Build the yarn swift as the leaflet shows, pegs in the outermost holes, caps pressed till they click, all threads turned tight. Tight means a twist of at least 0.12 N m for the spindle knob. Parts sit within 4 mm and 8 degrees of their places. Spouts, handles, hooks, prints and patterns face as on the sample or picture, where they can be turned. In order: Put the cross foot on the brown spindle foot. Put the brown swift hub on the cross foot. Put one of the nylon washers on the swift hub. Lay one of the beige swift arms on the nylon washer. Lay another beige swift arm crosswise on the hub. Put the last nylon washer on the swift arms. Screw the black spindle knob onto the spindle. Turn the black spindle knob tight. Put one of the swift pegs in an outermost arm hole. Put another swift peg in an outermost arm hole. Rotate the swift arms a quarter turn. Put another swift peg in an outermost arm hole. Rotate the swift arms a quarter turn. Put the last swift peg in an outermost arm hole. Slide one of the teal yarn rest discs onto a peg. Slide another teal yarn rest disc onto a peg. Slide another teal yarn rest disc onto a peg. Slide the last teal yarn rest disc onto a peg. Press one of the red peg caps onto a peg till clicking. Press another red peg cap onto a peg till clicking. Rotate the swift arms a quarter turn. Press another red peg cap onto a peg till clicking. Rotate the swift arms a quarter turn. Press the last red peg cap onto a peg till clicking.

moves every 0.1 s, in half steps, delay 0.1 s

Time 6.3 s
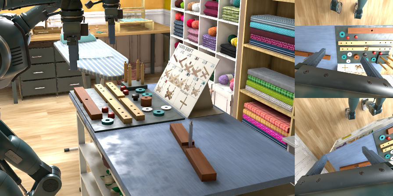C519 R447572526500600500488500599110e388524479 L466571622500600500488500599110e419528674

B524460478
B524459477
B524459477
B524460477
B523461478
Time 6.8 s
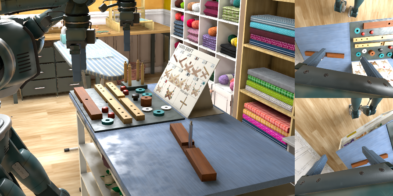C519 R455572500500600500496500600110e392524460 L482571595500600500495500600110e436528653

B523461478
B523462479
B522464479
B521465480
B520466481
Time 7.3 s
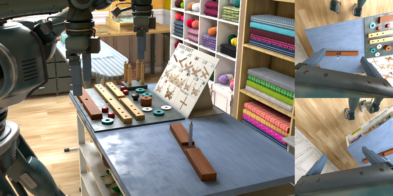C519 R462572470500600500505500600110e396524434 L497571562500600501504499600110e458528621

B519468482
B518470483
B517472484
B515475486
B513478487
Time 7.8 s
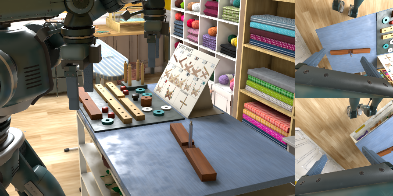C519 R465572450500600500511500599110e396524419 L505571539500600500510500599110e468528603

B512480488
B511482490
B509485492
B507488493
B505492495
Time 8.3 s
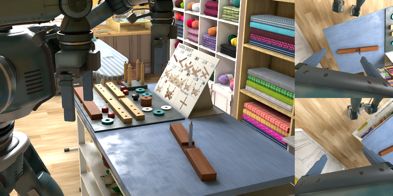C519 R466572435500600500515500599110e396524408 L510571523500600501514499599110e476528589

B503495497
hold
hold
hold
hold
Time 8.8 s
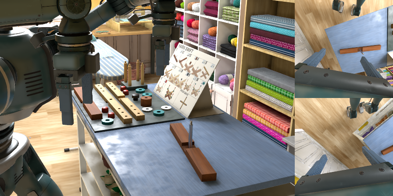C519 R466572432500600500516500599110e396524406 L511571520500600500515500599110e478528585

L503500503
L504500509498496500500
L509500518497492503500
L511500526495490505500
L515502535493488506500
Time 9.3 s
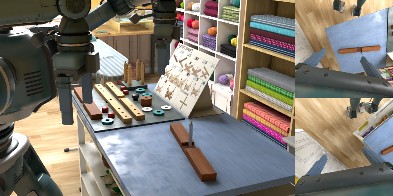C519 R466572432500600500516500599110e396524405 L512571522499600499512501599110e478529589

L519502545493484506500e504520542
L521504552491480506500e506526548
L522506563490476509500e502526557
L522508571490474509500e499528562
L522510581490472511500e494532567
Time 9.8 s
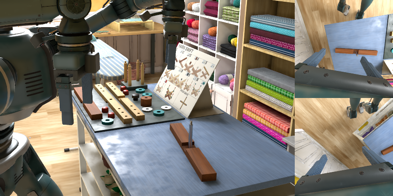C519 R466572432500600500516500599110e396524405 L517572534494599491496509600110e479534599

L522514589488468511500e489536573
L518518597488466511500e482538577
L514522606489464513500e475544581
L509524611489462513500e469544580
L502530617489460515500e460546580
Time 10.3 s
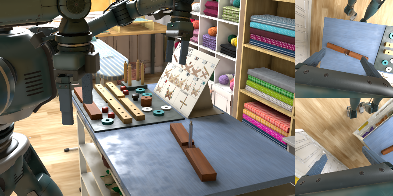C519 R466572432500600500516500599110e396524405 L522576562488596476462518591110e473546624

L494532625489456515500e449548583
L487536629489454515500e440550581
L477538631492454516500e432548575
L466540634492454516500e423546571
L457540632494452516500e413546565
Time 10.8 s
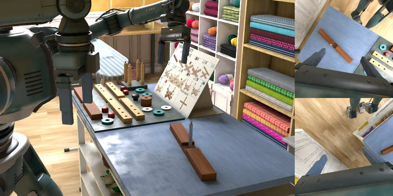C519 R466572432500600500516500599110e396524405 L519585593488592463429518568110e460557641

L447542633496452516500
L437540633498454515500
L430540631499456511500
L421540629500458508500
L412540627502462508500
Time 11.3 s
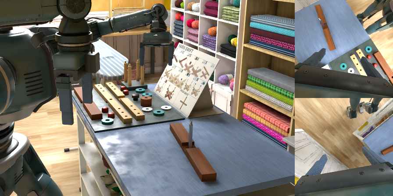C519 R466572432500600500516500599110e396524405 L502597632496589454404509527110e429569657

L406538620503466505500
L399540614505470503500
L393540607505472503500
L389538594505474503500
L387536584507476502500e408512486
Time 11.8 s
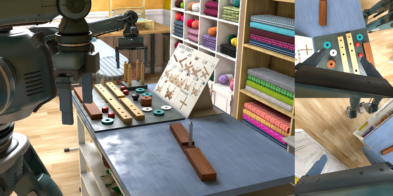C519 R466572432500600500516500599110e396524405 L475608662506590457400505497110e401573658

L386532572507478502500e413512481
L388530561507480504500e420510477
L391528550505480505500e425506473
L399524540505482505500e433504471
L405520532505484505500e444504475
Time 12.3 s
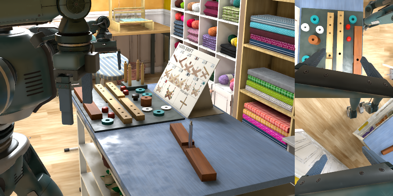C519 R466572432500600500516500599110e396523405 L445616679512592463403503477110e379575651

L415518523503488505500
L424516519503488503500
L435512514503490503500
L447510509501492504500
L460506506500494502500
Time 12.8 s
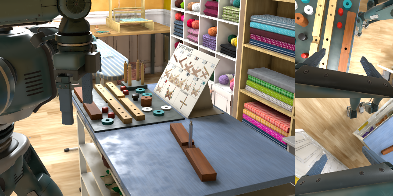C519 R466572432500600500516500599110e396524406 L424620684512594467406501467110e368575645

L474504502500496502500
L486502501
hold
hold
L502514501500500500460
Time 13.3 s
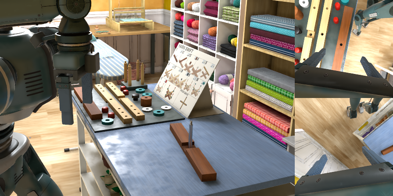C519 R466572432500600500516500599110e396524406 L419621685512594468407500464110e366575644

L503530503500500500460e500492500
L505552505500500500460
L508568506500500500461
L508576508
L506572509502500500500
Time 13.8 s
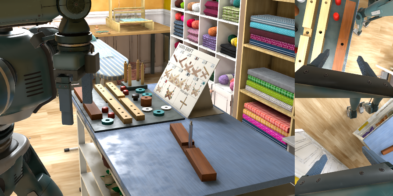C519 R466572432500600500516500599110e396524406 L420631686512594468407500464083e368576645

L506556507
L503538505e509520502
L502520501
hold
hold
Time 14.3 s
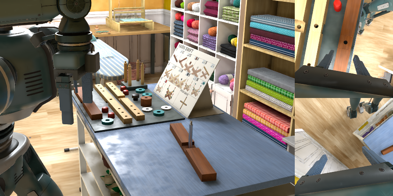C519 R466572432500600500516500599110e396524405 L422645687512594468407500464062e370581646

hold
L500512500
L500524498
L501534498500498500500
L501536498
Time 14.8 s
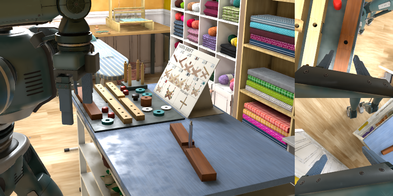C519 R466572432500600500516500599110e396524405 L422648687512594468407500464062e371583646

L502534500
L500528500500500500460
L500516500500500500460
L500504500500500500460
L500500500500500500460
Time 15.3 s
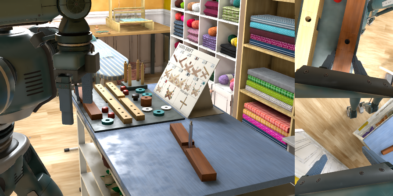C519 R466572432500600500516500599110e396524405 L422655687513594468407500463047e372585646

L500498500500500500490
L500482500500500500490
L501460498500500500490e491490496
L510434491500496500500e489484497
L523420484500492500500
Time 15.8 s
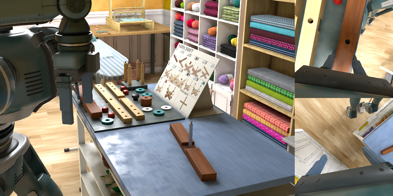C519 R466572432500600500516500599110e396524405 L422651687512594469407500463047e371583645

L547428466498488500500
L569442448498486499500
L583460438498488499500e510496508
L589472434498490499500e520500514
L590482432498490499500e527504516
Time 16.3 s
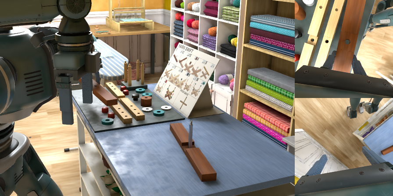C519 R466572432500600500516500599110e396524406 L438634675516594471412500453047e371578646

L587484429498488499500
L584484425498486499500
L581486422498484500500e533500518
L579486418498482499500
L576486417498480499500
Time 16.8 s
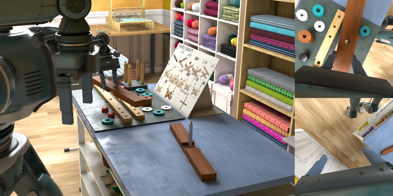C519 R466572432500600500516500599110e396524405 L459631658519594473418500443047e377578650

L572486416498480499500
L569486413498478500500e550498520
L566486411498476500500
L566484409500474498500
L563486408500472498500
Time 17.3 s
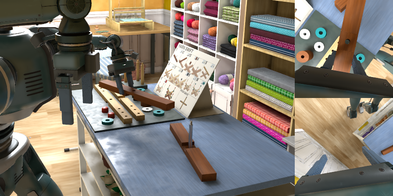C519 R466572432500600500516500599110e396524405 L481627632525594478434500425047e395575657

L562486408498472499500
L562486408498472499500
L559486407498472500500
L559486407498472500500
L559486407498470499500
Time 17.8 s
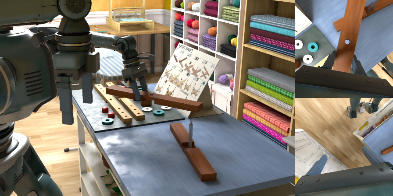C519 R466572432500600500516500599110e396524405 L497624608530594486456500410047e423571658

L560486409500468498500
L559484407500468498500e623480457
L559486405500468498500e620472445
L557486405500468498500e613476434
L555488408500466498500e608484421
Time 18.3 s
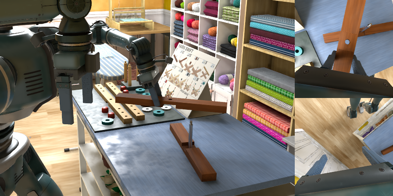C519 R466572432500600500516500599110e396524406 L513621583533594496485501401047e456565645

L555492408500464498500e600488413
L552506413500464498500e587492410
L545520423500464498500e571498412
L527532452500476498500
L510536481500490498500
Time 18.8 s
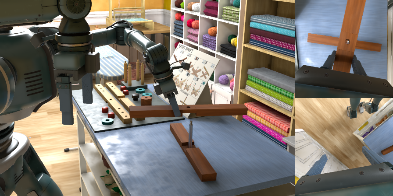C519 R466573432500600500516500599110e396524406 L527623560533594507518501402047e477564623

L500524500
L500508502
hold
hold
L499496504500500500500
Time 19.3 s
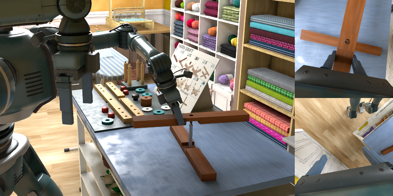C519 R466572432500600500516500599110e396524406 L528628559533594507520500402047e478566623

L500498506499500502500
L501506506
L500514502
L500518500
L500516500
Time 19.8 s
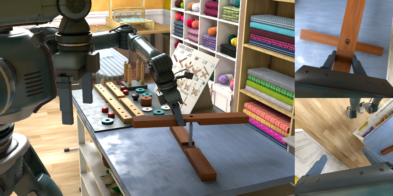C519 R466572432500600500516500599110e396524406 L528630560532595507520500402047e477567623

L500510500
hold
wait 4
L500496498
hold
hold
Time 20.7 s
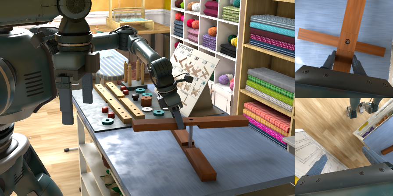C519 R466572432500600500516500599110e396524406 L528632560532595507520500402047e478568623

hold
L500498500501498498500
L500500498
L500508498
L500516500
L500512500
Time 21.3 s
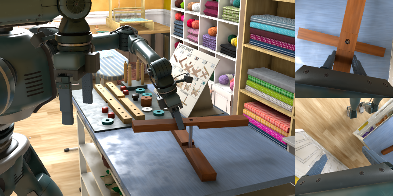C519 R466572432500600500516500599110e396524406 L528633560532594507521501402047e478569622

hold
hold
hold
L500514500
L500532500
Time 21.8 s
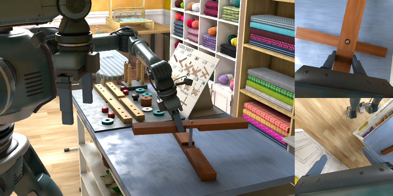C519 R466572432500600500516500599110e396524406 L528634560532594507521500402047e478569622

L500554500
L500566500
L498566500e504524491
L498552500
L498536500
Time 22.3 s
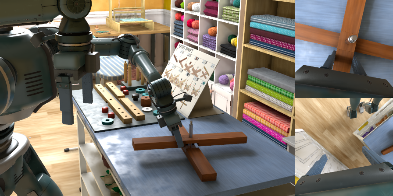C519 R466572432500600500516500599110e396524406 L528650560532594507521501402047e479575620

L500526500
L500514500
L500502500498500500500
hold
hold
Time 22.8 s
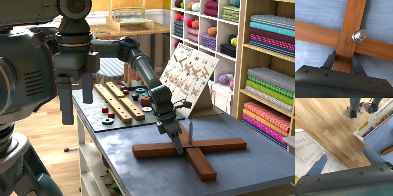C519 R466572432500600500516500599110e396524405 L528655560532595507521500402047e479578620

L500502500
L500508500502500500512
hold
hold
hold
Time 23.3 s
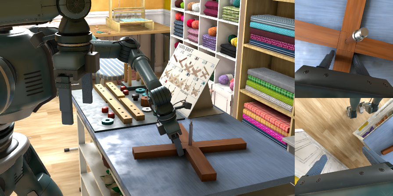C519 R466572432500600500516500599110e396524405 L528656560532594507521500402059e479578619

L500498500
L500480500
L499460504
L492442525500498498500
L486434551501498496500
L479448580500498494500
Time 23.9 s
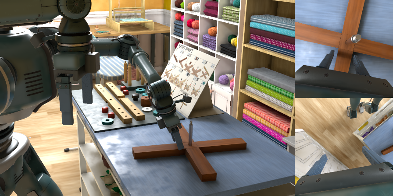C519 R466572432500600500516500599110e396524405 L527648562532594507521500402059e478575622

L471474600502496493507e432482583
L468490611502496493500e421488582
L470494611502496493500e412496578
L470496611500498494500e404500571
L470496611500498494500e400498562
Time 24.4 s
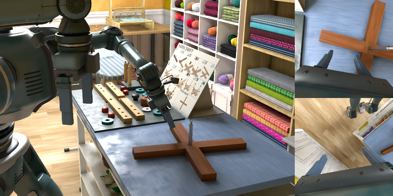C519 R466572432500600500516500599110e396524405 L520641588538592510524500403066e459571643

L472494612502498493500
L474494612502498493500
L474492612503496495500
L472492612503496495500
L474492610502498493500
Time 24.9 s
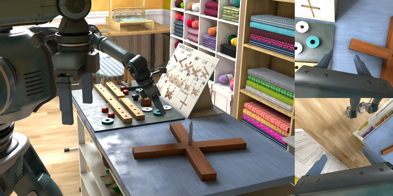C519 R466572432500600500516500599110e396524405 L511639621544589512527500404066e426571658

L474492612500498494500
L472494612500496494500e414504503
L472494612502496493500e423508499
L472494612504496493500e433506496
L472496612504496491500e443502494
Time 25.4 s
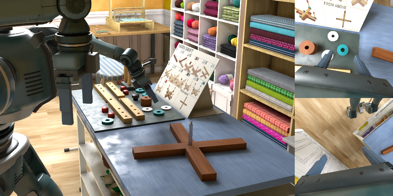C519 R466572432500600500516500599110e396524405 L504637648548587514529500404066e408572659

L472504610504496491500e453502493
L473514599502496493500e466502494
L481526571502498493500
L491530539503498495500
L498520515
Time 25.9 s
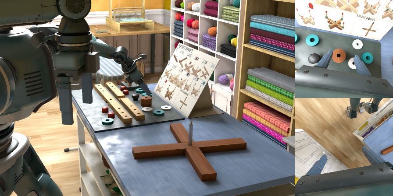C519 R466572432500600500516500599110e396524405 L497641675554582518532500405066e397572657

hold
hold
L498516500
L498534500
L498540500
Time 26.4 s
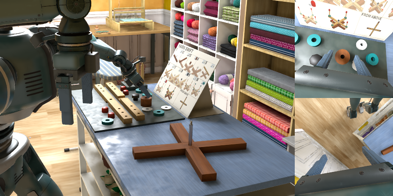C519 R466572432500600500516500599110e396524405 L497643676554582519532500405066e397572657

L499534502
L498520500
L500508500
hold
L500500500500500500460
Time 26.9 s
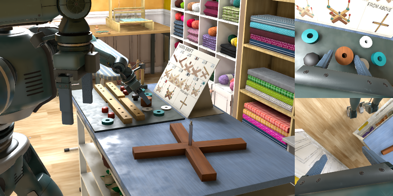C519 R466572432500600500516500599110e396524405 L497651676554582519532500405066e400572658

L498500500500500500460
L498500500500500500460
L500500500500500500460
L500500500500500500490
L500500500500500500490
